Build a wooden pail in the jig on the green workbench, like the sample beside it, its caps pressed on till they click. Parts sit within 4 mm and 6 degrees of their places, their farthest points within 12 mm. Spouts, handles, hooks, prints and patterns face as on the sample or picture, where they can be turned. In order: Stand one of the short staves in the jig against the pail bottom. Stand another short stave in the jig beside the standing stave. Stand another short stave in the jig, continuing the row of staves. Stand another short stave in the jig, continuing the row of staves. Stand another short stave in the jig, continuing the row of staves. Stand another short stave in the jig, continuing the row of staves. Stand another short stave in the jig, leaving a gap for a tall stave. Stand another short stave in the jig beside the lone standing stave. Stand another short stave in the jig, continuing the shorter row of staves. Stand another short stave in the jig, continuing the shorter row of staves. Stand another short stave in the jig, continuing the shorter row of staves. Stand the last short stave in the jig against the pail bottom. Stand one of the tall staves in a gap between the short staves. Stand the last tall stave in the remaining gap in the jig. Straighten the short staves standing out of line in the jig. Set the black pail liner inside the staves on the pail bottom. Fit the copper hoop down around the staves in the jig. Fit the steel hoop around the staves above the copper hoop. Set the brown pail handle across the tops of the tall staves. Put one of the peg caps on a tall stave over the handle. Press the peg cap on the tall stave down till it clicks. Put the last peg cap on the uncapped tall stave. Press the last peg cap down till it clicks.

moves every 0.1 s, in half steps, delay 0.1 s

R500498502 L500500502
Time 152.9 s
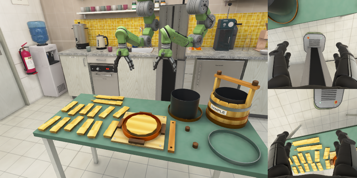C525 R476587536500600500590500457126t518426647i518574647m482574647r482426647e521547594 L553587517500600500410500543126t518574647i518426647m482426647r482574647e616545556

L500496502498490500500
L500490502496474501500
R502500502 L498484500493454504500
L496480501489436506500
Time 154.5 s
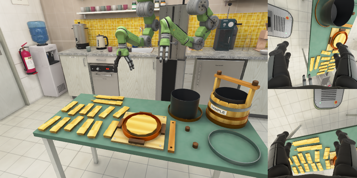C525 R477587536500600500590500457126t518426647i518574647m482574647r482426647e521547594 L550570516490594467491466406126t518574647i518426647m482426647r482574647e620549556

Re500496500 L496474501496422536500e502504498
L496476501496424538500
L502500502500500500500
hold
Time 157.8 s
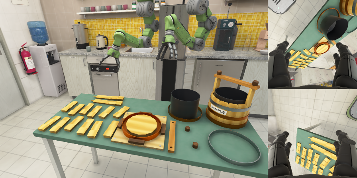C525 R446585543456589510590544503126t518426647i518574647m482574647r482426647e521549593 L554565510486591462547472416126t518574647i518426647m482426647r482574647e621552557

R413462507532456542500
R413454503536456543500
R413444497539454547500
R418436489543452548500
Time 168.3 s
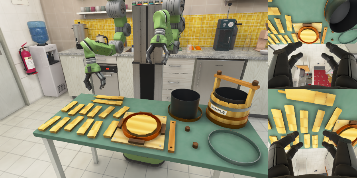C525 R440598465509598482598489484063t518456647i518536647m482536647r482464647e464549546 L531558462487590458595500470062t518543647i518466647m482466647r482534647e569552538

R613566483517532502500t500502500i500493499m500493499r500507499e514512479 Lt500488500i500506500m500506500r500494500
R611562482517530502500t500512497i500480495m500480495r500520495e513506468 Lt500488500
R603560483515528505500t500503500i500499500m500499500r500501500e516502462 Lt500496499i500508498m500508498r500492498
R577562489511522504500t500503500 Lt500489497i500520494m500520494r500480494
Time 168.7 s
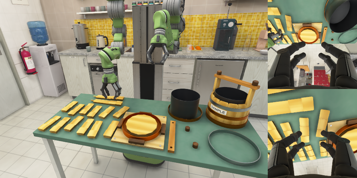C525 R464612461503600494592495461048t518464647i518529646m482529646r482471646e468551542 L531558462487590458595500470040t518530647i518474647m482474647r482526647e569552538

R552562495507516503500i500510502m500510502r500490502 Lt500497499i500502499m500502499r500498499
R524558499 Lt500491498i500508498m500508498r500492498
R508550500 Lt500502501i500489503m500489503r500511503
R500530502
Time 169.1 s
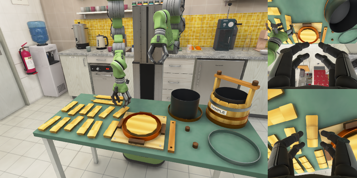C525 R476625459499600501586501450048t518468647i518532647m482532647r482468647e470553536 L531558462486590459595500470024t518523645i518483644m482483644r482517644e569553538

Lt500504502
hold
hold
hold
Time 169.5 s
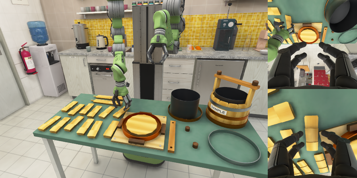C525 R476629459500600500586500450049t518468647i518532647m482532647r482468647e470554535 L531558462486590458595500470034t518525647i518475647m482475647r482525647e569553538

hold
R498500502
R497500503 L499498504
hold
hold
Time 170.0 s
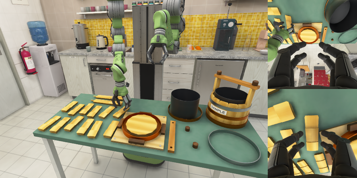C525 R475629460500600500586500450049t518468647i518532647m482532647r482468647e470554535 L531558462486590458595500470034t518525647i518475647m482475647r482525647e569552538

hold
R493512504
R487528505
R489530505500500498500
R493524504
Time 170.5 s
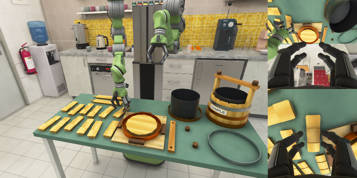C525 R474632460500600500587500450049t518468647i518532647m482532647r482468647e470555535 L531558463486590458595500470034t518525647i518475647m482475647r482525647e569552538

R493514506
R490506508
R486502511
R483500514
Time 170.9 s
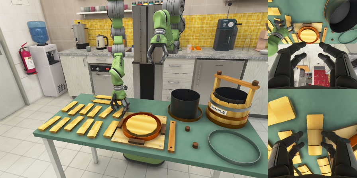C525 R472635460501600500586499450049t518468647i518533647m482533646r482468647e469555536 L531558462486590458595500470034t518525647i518475647m482475647r482525647e569552538

R486496511
R493490506
R504480499
R509476496
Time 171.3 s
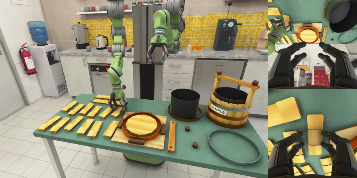C525 R470635462501600500586499450049t518468647i518533647m482533647r482468647e469556538 L531558463486590458595500470034t518525647i518475647m482475647r482525647e569552538

R509482496
hold
hold
hold
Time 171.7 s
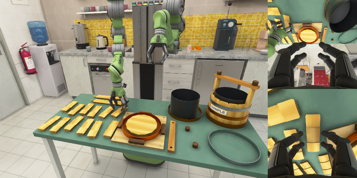C525 R471631461500600500587500450049t518468647i518533647m482533647r482468647e469555537 L531558462486590458595500470034t518525647i518475647m482475647r482525647e569552538

R500514502
R502528502
R499532504
R493526508
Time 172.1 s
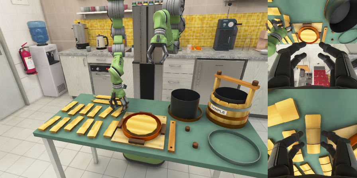C525 R471634461500600500586500450049t518468647i518533647m482533647r482468647e469555537 L531558463486590458595500470034t518525647i518475647m482475647r482525647e569552538

hold
R497504505
R500500502
hold
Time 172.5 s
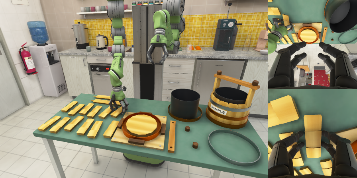C525 R470638462500600500586500450049t518468647i518533647m482533647r482468647e469556537 L531558462486590458595500470034t518525647i518475647m482475647r482525647e569552538

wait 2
Rt500505500i500495500m500495500r500505500
hold
Rt500505500i500495500m500495500r500505500
Rt500505500i500495500m500495500r500505500
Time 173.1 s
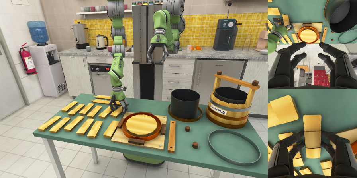C525 R470638462500600500586500450043t518471647i518530647m482530647r482470647e469556537 L531558462486590458595500470034t518525647i518475647m482475647r482525647e569552538

Rt500501500i500498500m500498500r500502500
Rt500505498i500493498m500493498r500507498
Rt500508498i500488497m500488497r500512497
Rt500510497i500486496m500486496r500514496
R500486502 L497504503502500502500
R500464502 L488512503507500503500
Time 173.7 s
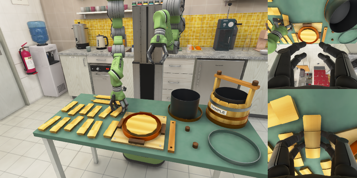C525 R470638462500600500586500450038t518473646i518528646m482528646r482473646e469556537 L531558462486590459595500470034t518525647i518475647m482475647r482525647e569552538

R502440502500504498500 L476526501513500503500e494490491
R504424501498510492500e499488513 L464540502521502504500
R513430503496520480500e496490517 L451554501528502506500e484494473
R522454507495534466500e493496524 L443568500533502509500e478500464
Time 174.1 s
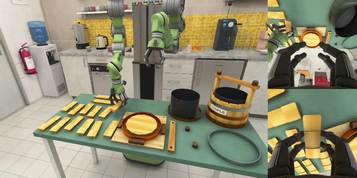C525 R471625462504600498584495446038t518473646i518528646m482528646r482473646e469553539 L525565463484594470595506470034t518525647i518475647m482475647r482525647e567551536

R528470506496544456500 L439570501535502509500
R530478508501550447500 L439572501535502509500
R534478507504552442500 L445562500533502509500
R537480508509550439500 L457550501526502508500
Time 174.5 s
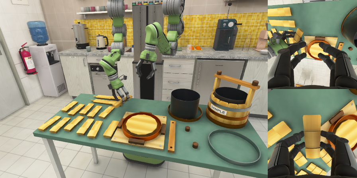C525 R478618463535593490556471422038t518473646i518528646m482528646r482473646e467552544 L512580463478598495594519472034t518525647i518475647m482475647r482525647e562552527

R537482508513548438500 L471536500518500506500
R537482508517546437500 L482520502509500504500
R537482508523542436500 L492508502504500501500
R539482510526536433500 L498502502
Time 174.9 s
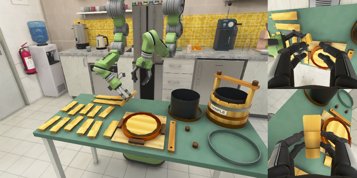C525 R487614464568571481510465407038t518473646i518528646m482528646r482473646e466552548 L506587463475597506593526474034t518525647i518475647m482475647r482525647e558554521

R539482508529530434500 L500500502
R536482504529526436500
R530486506525520445500
R524488505520512459500
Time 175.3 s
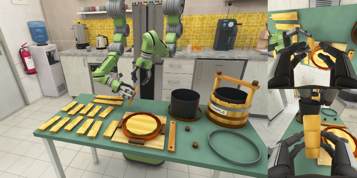C525 R495610465589538475478489403038t518473646i518528646m482527646r482473646e465553546 L505587463475597507593526474034t518525647i518475647m482475647r482525647e558555520

R515492505513506477500
R507496503
R503500503500500498500
hold
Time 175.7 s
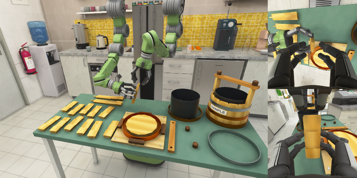C525 R498608465593527474473500404038t518473646i518528646m482527646r482473646e464554545 L505587463475597507593526474034t518525647i518475647m482475647r482525647e558555520

hold
R500498500500500500500 L496520501500500502500t500494500i500505500m500505500r500495500
L492538502503502503500
L492538502t500494500i500505500m500505500r500495500
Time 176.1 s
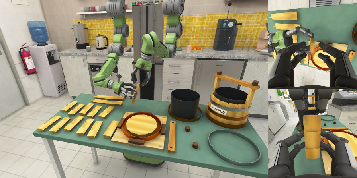C525 R498608465593526474473500404038t518473646i518528646m482527646r482473646e464554544 L505590463475596507593526474030t518523647i518477647m482477647r482523647e558555521

L494522501t500494500i500505500m500505500r500495500
L497510503t500494500i500505500m500505500r500495500
Lt500494500i500505500m500505500r500495500
Lt500494500i500505500m500505500r500495500
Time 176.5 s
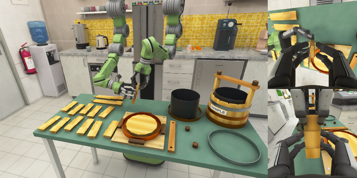C525 R498608465593526474473500404038t518473646i518528646m482527646r482473646e464554544 L504595463474596508593527474016t518515647i518483647m482483647r482517647e558558521

Lt500494500i500505500m500505500r500495500
Lt500499500i500505500m500505500r500495500
Li500502500m500505500r500495500
L500500502i500500499m500500499r500498500
Lt500493498i500505498m500505498r500495498
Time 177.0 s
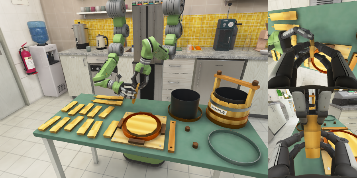C525 R498608465593526474473500404038t518473646i518528646m482527646r482473646e464554544 L504594463474596508593527474010t518513647i518487647m482487647r482513647e558558521

Lt500489496i500510496m500509496r500490495
Lt500487495i500514495m500514495r500486494
Lt500489495i500514494m500514494
Lr500488495
Rt500506499i500490498m500490498r500510498
Rt500502499i500497499m500497499r500503499
Rt500499500i500501500m500501500r500499500
Rt500499500i500501500m500501500r500499500
Rt500498500i500502500m500502500r500498500
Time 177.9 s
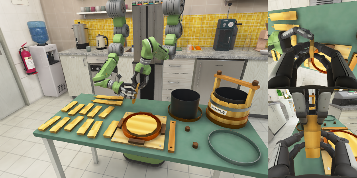C525 R498608465593526474473500404041t518472646i518529646m482529646r482472646e464554544 L504595463474596508593527473007t518510647i518487646m482488646r482511646e558558521

Rt500498500i500502500m500502500r500498500
Rt500497500i500503500m500503500r500497500
Rt500497500r500497500
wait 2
R498498502r500499500 L504498501
R485494507 L518498498
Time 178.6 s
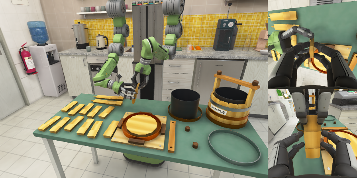C525 R498608465593526474473500404048t518468646i518532646m482532646r482468646e464554544 L504595463474596508593527474007t518510647i518487646m482488646r482511646e558558521

R470490511 L531498491498504500500
R454488514497498505500 L531500485494518499500
R448490514492496512500 L524500480489536498500
R450496505485494526500 L518500471483554498500
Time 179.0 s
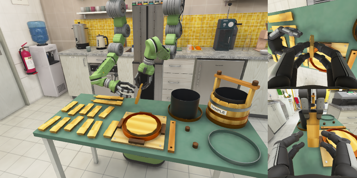C525 R490606467592528474474498404048t518468646i518532646m482532646r482468646e463553545 L509595461475596508590526465007t518510647i518487646m482488646r482511646e559557521

R459504499480488537500 L517500466481568498500
R462508494473482547500 L518500463481574498500
R461510492473478553500 L520498463481576496500
R461510492473474555500 L520498463481576496500
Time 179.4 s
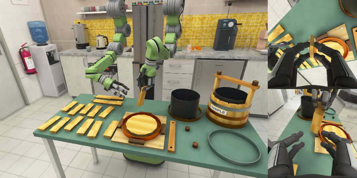C525 R481608467584549476487476404048t518468646i518532646m482532646r482468646e463552545 L513595453480598507562518424007t518510647i518487646m482488646r482511646e558554517

R461510492475470555500 L520500463483578496500
R459512491477466554500 L522500462485578495500
R459512491479464554500 L520498463485578495500
R459512491483462551500 L518498463487578495500
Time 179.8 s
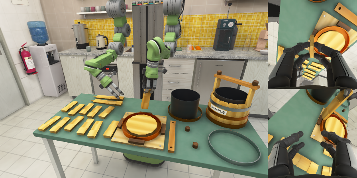C525 R471612465564575482521461410048t518468646i518532646m482532646r482468646e463552545 L517595445486599505512506401007t518510647i518487646m482488646r482511646e556551511

R461512492486460550500 L520500463487578495500
R461512492491458551500 L520498463489578494500
R461514492493456551500 L520500463490578494500
R461514492496454548500 L520498463490578494500
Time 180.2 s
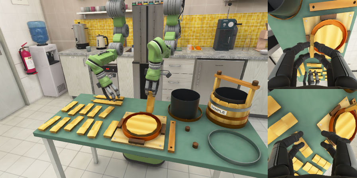C525 R462615463537592490560468426048t518468646i518532646m482532646r482468646e464552543 L521595436492600503456499410007t518510647i518487646m482488646r482511646e554547506

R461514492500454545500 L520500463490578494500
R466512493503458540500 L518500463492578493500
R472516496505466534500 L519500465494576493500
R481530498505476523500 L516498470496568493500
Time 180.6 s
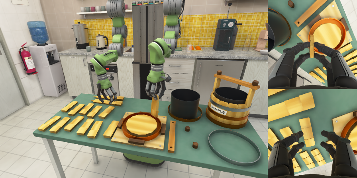C525 R453619461509600498586491450048t518468646i518532646m482532646r482468646e464553538 L526596428498600501415499448007t518510647i518487646m482488646r482511646e553543500

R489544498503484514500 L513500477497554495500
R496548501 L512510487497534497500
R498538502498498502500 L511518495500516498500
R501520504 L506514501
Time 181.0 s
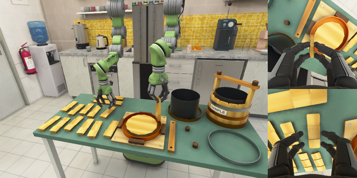C525 R451628460501600501591500459048t518468646i518532646m482532646r482468646e465555536 L529598423502600499402501480007t518510647i518487646m482488646r482511646e552541497

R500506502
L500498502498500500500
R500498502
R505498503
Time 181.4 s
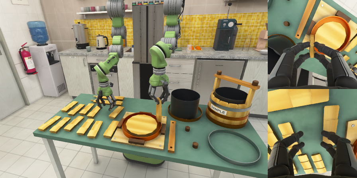C525 R451629460500600500591500459048t518468646i518532646m482532646r482468646e465556536 L529599423502600499402501481007t518510647i518487646m482488646r482511646e553541497

R516498500
R533498499
R553498499500496500500
R567498497
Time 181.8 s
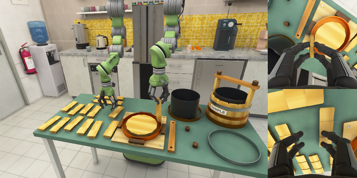C525 R456629460500600500591500459048t518468646i518532646m482532646r482468646e466556536 L529599423502600499402501481007t518510647i518487646m482488646r482511646e553542497

R559498499500496500500
R543498501
R523498501
hold
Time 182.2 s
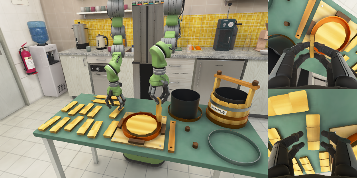C525 R467629460500600500592500462048t518468646i518532646m482532646r482468646e468556536 L529599423502600499402501481007t518510647i518487646m482488646r482511646e553542497

hold
hold
R498512500 L495506503500502500500
R498526500500498500500 L491512504502502500500
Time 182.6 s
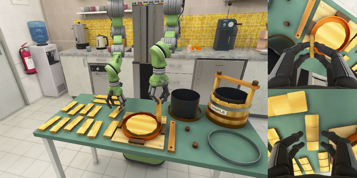C525 R467629459500600500592500462048t518468646i518532646m482532646r482468646e468556536 L529599423502600499402501481007t518510647i518487646m482488646r482511646e553542497

R498534502 L493516504
R500532502 L498518502
R500526502 L500520502
R500518502 L500518502
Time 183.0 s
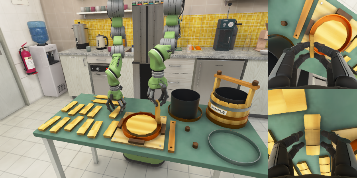C525 R467636459500600500593500462048t518468646i518532646m482532646r482468646e468557535 L528603423502600500402502482007t518510647i518487646m482488646r482511646e552542496

R500508502 L501510504
R500502502
hold
hold
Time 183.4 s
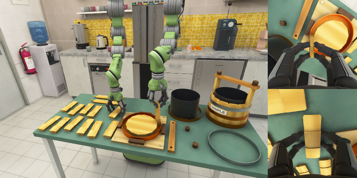C525 R467638459500600500593500462048t518468646i518532646m482532646r482468646e468557535 L528605423502600500402502482007t518510647i518487646m482488646r482511646e552543496

Rt500502500i500498500m500497500r500503500 Lt500493497i500510496m500510496r500490496
Rt500504500i500496500m500495500r500505500 Lt500498499i500504499m500504499r500497499
Rt500504500 Lt500501500i500499500m500499500r500501500
Rt500504500i500496500m500495500r500505500 Lt500501500i500499500m500499500r500501500
Rt500504500i500496500m500500501r500500501 Lt500502500i500498500m500498500r500502500
R500498502t500501500i500497500m500497500r500503500 Lt500502500i500498500m500498500r500502500
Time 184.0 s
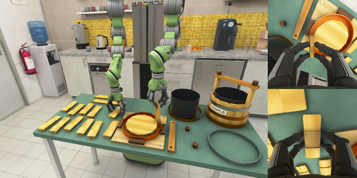C525 R467638459500600500593500462041t518472646i518529646m482529647r482471647e468557534 L528605423502600500402502482010t518512647i518486647m482486647r482513647e552543496

Rt500505499i500492499m500491498r500508498 Lt500507500i500494500m500494500r500506500
Rt500508498i500487497m500486496r500514496 Lt500511500i500489500m500489500r500511500
Rt500509498m500486496r500514496 Lt500511500
L500498502i500494500
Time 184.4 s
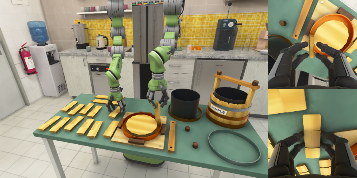C525 R467638459500600500593500462039t518473646i518527647m482527646r482473646e468557535 L528605423502600500402502482026t518520647i518479647m482479647r482520647e552543496

hold
hold
R500496502 L500496502r500501500
R500478502 L500478502
R500458502 L500456502
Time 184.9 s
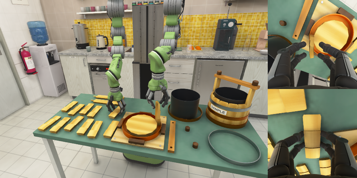C525 R467638459500600500593500462038t518473647i518527646m482527646r482473646e468557535 L528605423502600500402502482034t518525647i518475647m482475647r482524647e552543496

R500436500497506497500 L495444505500494500500
R498426502494512493500 L486448509500484502500
R496438499490526484500 L470464515503466503500
R495462497488540474500 L457482520503448503500
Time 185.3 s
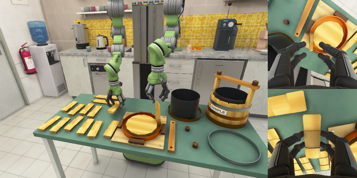C525 R467626459502600498591497459038t518473647i518527646m482527646r482473646e468555538 L526595424501600500403501477034t518525647i518475647m482475647r482525647e552540496

R495478495486550466500 L446492522505434505500
R495482495487554460500e492508530 L438494526507426505500
R495484495490556455500 L437492528509424504500e481502496
R495484495492556453500 L437492530509422504500e481502498
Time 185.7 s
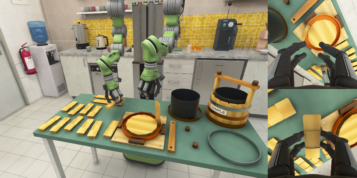C525 R466620458522596484569473433038t518473647i518527646m482527646r482473646e466555543 L516592428497600503423500437034t518525647i518475647m482475647r482525647e548541496

R495482495495554450500 L437490528509422504500e481502498
R495486497499552447500 L437494528511422504500
R494484493502548444500 L436490526511422504500
R497486495506546443500 L437492528513422503500
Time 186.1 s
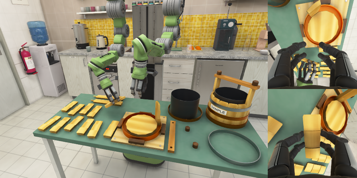C525 R466616456546583467524453415038t518473647i518527646m482527646r482473646e465556548 L502591434492599507468504405034t518525647i518475647m482475647r482525647e544542496

R496486493508542443500 L437492528515422501500
R497486495511538440500 L439492528516422500500
R497486495513536438500 L437492528516424500500
R497486495515532437500 L439492528516424500500
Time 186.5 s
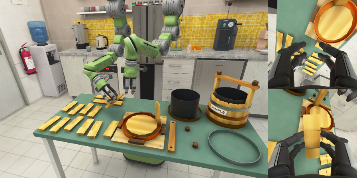C525 R465613454564561454476459412038t518473647i518527646m482527646r482473646e463556547 L488589440486598511524514404034t518525647i518475647m482475647r482525647e539544495

R497486495515526437500 L442492527516428499500
R499486494516522441500 L448494526516436499500
R499490496514516454500 L461494519514450499500
R500494498510508469500 L476494511510466500500
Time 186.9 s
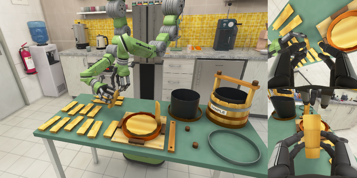C525 R465609452576535445446488417038t518473647i518527646m482527646r482473646e459556543 L475588445481597514568523431034t518525647i518475647m482475647r482525647e534546494

R502494500504504483500 L489496506504482501500
L499500504
R504498501 L503498503500500500500
hold
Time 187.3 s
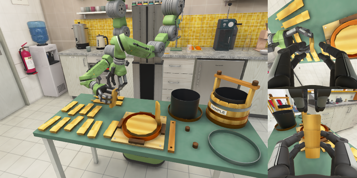C525 R464608451578525444441501419038t518473647i518527646m482527646r482473646e457556541 L471588446479597515579526444034t518525647i518475647m482475647r482525647e533546494

hold
hold
hold
L504500501
R504498501 L506500501
